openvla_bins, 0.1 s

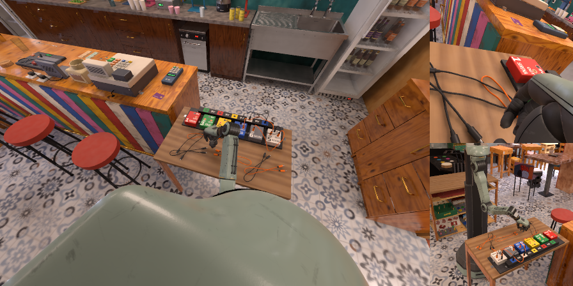R -37 0 913, -15 62 77, -54 -70 47, 8, tips 22 37 129, 24 76 130, 8 52 90, -13 48 80. Base. Head 38 57. Camera 817, 0 -55 -83

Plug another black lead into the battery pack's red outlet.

123 134 134 129 128 127 18 128 128 128 128 128 128 128 128 128 128 128 128 128 128 128 128 128
